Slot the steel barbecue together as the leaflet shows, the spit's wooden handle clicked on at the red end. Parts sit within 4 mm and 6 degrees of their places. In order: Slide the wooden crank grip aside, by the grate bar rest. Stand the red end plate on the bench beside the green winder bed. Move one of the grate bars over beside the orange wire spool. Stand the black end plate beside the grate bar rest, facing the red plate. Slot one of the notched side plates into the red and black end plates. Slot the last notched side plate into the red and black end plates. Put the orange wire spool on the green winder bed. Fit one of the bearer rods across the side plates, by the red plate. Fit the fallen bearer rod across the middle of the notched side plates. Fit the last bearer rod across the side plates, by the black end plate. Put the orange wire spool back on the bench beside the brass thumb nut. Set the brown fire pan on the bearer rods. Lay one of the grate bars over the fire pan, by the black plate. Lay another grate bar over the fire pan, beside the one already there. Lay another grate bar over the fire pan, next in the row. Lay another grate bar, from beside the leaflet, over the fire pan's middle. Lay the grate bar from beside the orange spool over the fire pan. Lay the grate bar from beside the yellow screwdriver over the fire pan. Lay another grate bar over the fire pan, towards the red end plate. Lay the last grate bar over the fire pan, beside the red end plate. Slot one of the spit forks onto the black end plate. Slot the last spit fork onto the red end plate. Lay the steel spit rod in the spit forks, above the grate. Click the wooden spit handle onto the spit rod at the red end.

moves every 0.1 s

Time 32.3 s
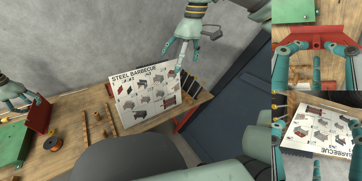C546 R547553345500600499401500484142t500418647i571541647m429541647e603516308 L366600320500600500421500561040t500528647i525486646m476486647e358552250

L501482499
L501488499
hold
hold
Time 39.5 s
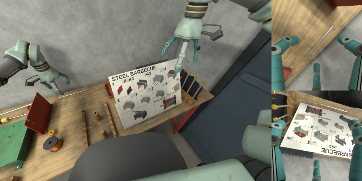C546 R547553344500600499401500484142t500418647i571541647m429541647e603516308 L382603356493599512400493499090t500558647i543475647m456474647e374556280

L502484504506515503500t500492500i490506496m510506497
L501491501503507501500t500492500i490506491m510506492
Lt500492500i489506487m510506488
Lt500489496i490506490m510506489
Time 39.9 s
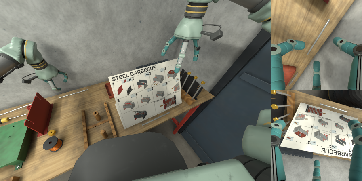C546 R547553345500600499401500484142t500418647i571541647m429541647e603516308 L382600357493598516401491508062t500548647i530483637m469482638e373555279

L500499499t500488492i491505494m510506493
Lt500488489i491505498m509506497
Lt500488490i494503499m508505499
Lt500490493i495503499
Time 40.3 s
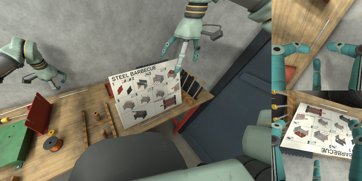C546 R547553344500600499401500484142t500418647i571541647m429541647e603516308 L382600357493598516401491508036t500531635i520488633m480489633e373555279

Lt500493497i496503500m505502500
Lt500495499i497502500
Lt500495500
Lt500495500
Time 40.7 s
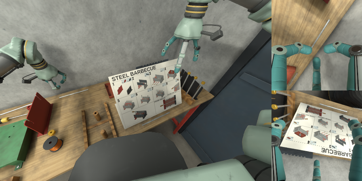C546 R547553344500600499401500484142t500418647i571541647m429541647e603516308 L382600357493598516401491508026t500524633i517490633m483490633e373555279

Lt500497499i498501499m502501499
Lt500497500i499500500m500500499
Lt500498499i496502498m503502498
Lt500494497i493504495m507504495
Lt500499500i501500500m499500500
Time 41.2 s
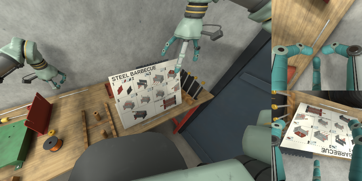C546 R547553344500600499401500484142t500418647i571541647m429541647e603516308 L382600357493598516401491508018t500520632i514492631m486492631e373555279

Lt500500501m497498502
L501500499
L502508503
L503518508
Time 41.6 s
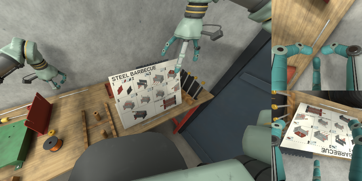C546 R547553344500600500401500484142t500418647i571541647m429541647e603516308 L382601357493598516401491508022t500519632i516491632m484490632e373555279

L504532516
L504543521
L505550524
L505551522
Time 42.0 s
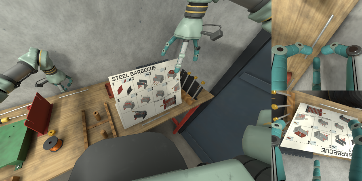C546 R547553345500600499401500484142t500418647i571541647m429541647e603516308 L384615364493599516401492508023t500519632i517491632m483490633e378563285

L503547517
L501542512
L499532506500500501500
L499522503
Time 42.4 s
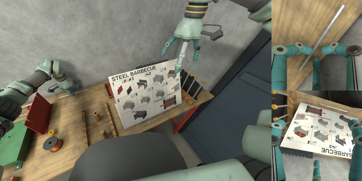C546 R547553344500600500401500484142t500418647i571541647m429541647e603516307 L384631369493599515401491508023t500519632i517491632m483490633e384571289

L499511500
hold
hold
L500499499t500496500i498501501m503502500
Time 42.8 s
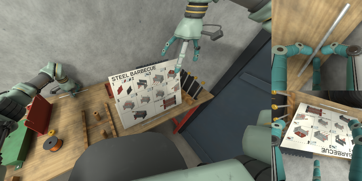C546 R547553344500600500401500484142t500418647i571541647m429541647e603516308 L384634370492599515401491508022t500519632i516491632m483490633e385573290

Lt500495500i497502501m504503500
Lt500495500i497502501m504503500
Lt500496500i496502501m504503500
Lt500496500i496502501m504503500
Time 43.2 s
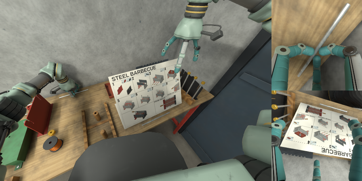C546 R547553344500600499401500484142t500418647i571541647m429541647e603516308 L384634370492599515401491508011t500513632i512493632m488493633e385573290

Lt500496500i496502501m505503500
Lt500495500i501500500m505502500
Lt500495500m505502500
Lt500494499m506502499
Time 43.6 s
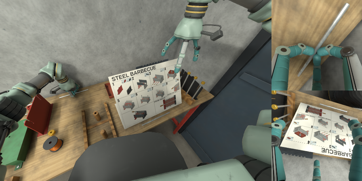C546 R547553344500600499401500484142t500418647i571541647m429541647e603516308 L384634370492598516401491508006t500509634i513493633m492496633e385572290

Lt500494499m505502499
Lt500497497i494503497m505502496
hold
Lt500496496i492504496m506503495
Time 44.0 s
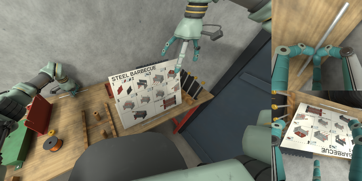C546 R547553344500600499401500484142t500418647i571541647m429541647e603516308 L384634370492598515401491508004t500508633i513493633m493497633e385572290

Lt500495497m507503495
Lt500494497i491504496m508504495
Lt500494496i491505495m508504494
Lt500493495i490505494m509505493
L500496498i489506494m510505493
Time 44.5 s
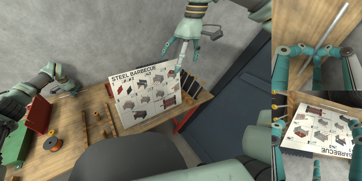C546 R547553344500600500401500484142t500418647i571541647m429541647e603516308 L384634370492598515401491508004t500508633i513493633m493497633e385572290

L500492498t500492494i489506493m510505492
L500482498i488506492m511506491
L501473497t500491493i487507491m512506490
L502462487
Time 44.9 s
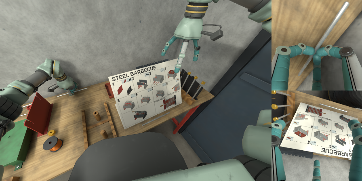C546 R547553344500600499401500484142t500418647i571541647m429541647e603516307 L384628369492598515401491508004t500508633i512493633m493497633e384570289

L503455475t500490493i486508490m513507489
L503451466t500490492m514507488
L503451463t500489492i485508489
L503457466m514507488
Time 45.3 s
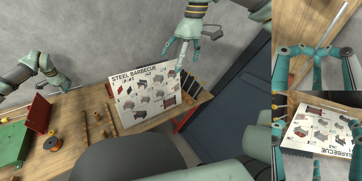C546 R547553344500600500401500484142t500418647i571541647m429541647e603516308 L385612359492598516401490508003t500507633i512493633m494498633e375562281

L503465473t500489491i484510488m515507487
L503478483t500488491i483510487m515507486
L502489492t500488490i482510486m516508485
Lt500487490i482511486
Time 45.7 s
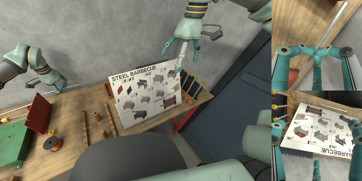C546 R547553345500600499401500484142t500418647i571541647m429541647e603516308 L385605353492598516401491508003t500507633i512493633m494498633e371557276

Lt500487489i481511485m517508484
Li481511484
Lt500486489i480512484m518509483
R501496498 L501495499t500486488i480512483m519509482
R501491498e498492502 L501490499t500485487i479512482m519509481e502496503
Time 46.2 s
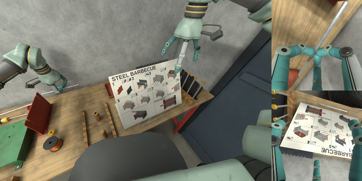C546 R547552344500600499401500484142t500418647i571541647m429541647e603516308 L385605353492598515401491508003t500507633i512493633m494498633e371557276

R501484499e498485502 L501483499i478513481m520510480e502488503
R500476499e498477502 L500476499t500484487e502480503
R500471499e497474502 L500471499t500484486i477513480m521510479e502474503
R500467498e496471501 L500467498i477514479m521510478e502471503
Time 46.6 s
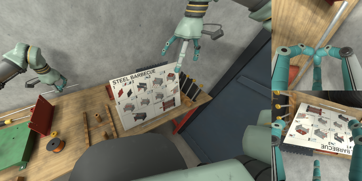C546 R547552344500600499401500484142t500418647i571541647m429541647e603516307 L385604353492598515401491508002t500507633i512492633m494498633e371558276

R501469499e497472501 L501468499t500483485i476514478m522511477e502472503
R501472498e497473501 L501471499e502474503
R501475499e498476502 L501475499t500482484i476515477m523511476e502477503
R500475499e498476502 L501475499i475515476m523511475e502477503
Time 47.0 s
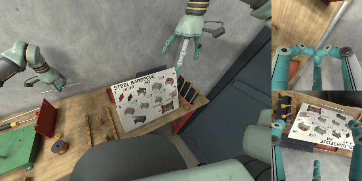C546 R547551344500600499401500484142t500418647i571541647m429541647e602515307 L385603353492598516401491508002t500507633i512492633m494499633e371557277

R500474499e498476502 L501474499t500482483e502476502
R500475499e498476502 L500474499t500481483i474516475m524512474e502475502
R501474498e498476502 L500474498t500481482i474516474m524512473e502475502
R501475498e498476502 L500474498i473516473m525512472e502476502
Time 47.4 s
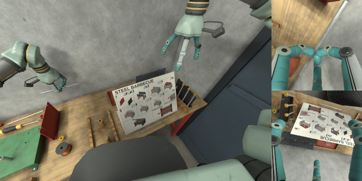C546 R547551344500600499401500484142t500418647i571541647m429541647e602515307 L385603353492598515401491508002t500507633i512492633m494499633e371557276

R501475498e498476502 L501474499t500480481m525513471e502476503
R501475499e498476502 L501474499i473516472e502476503
R501475499e498476503 L501474499t500479480i472517471m526513469e502476503
R501473499e498475503 L501472499i472517470e502475503
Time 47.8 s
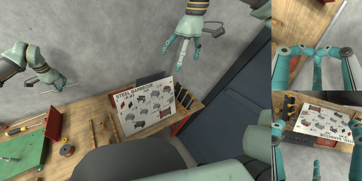C546 R547551344500600499401500484142t500418647i571541647m429541647e602515307 L385603353492598515401491508002t500507633i512492633m494499633e371557276

R500475498e498475503 L501474499m527513468e502475503
R500479498e499478503 L501479498e502478502
R500486498e499485503 L501486498e502485502
R501493499
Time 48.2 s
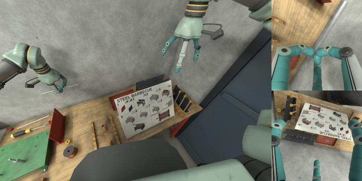C546 R547552344500600500401500484142t500418647i571541647m429541647e603516307 L385605353492598515401491508002t500506633i512492633m494499633e371558276

hold
hold
hold
hold
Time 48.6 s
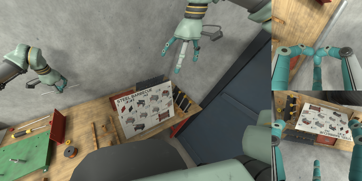C546 R547553344500600499401500484142t500418647i571541647m429541647e603516307 L385605353492599515401491508002t500506633i512492633m494499633e371558276

hold
B499499501
B496492506
B490481514
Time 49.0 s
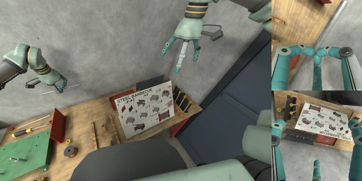C546 R547553344500600499401500484142t500418647i571541647m429541647e604516307 L386606353493599515401491508002t500506633i512492633m494499633e372558277

L503496498 B483468524
B476457532
B472448538
B470443541
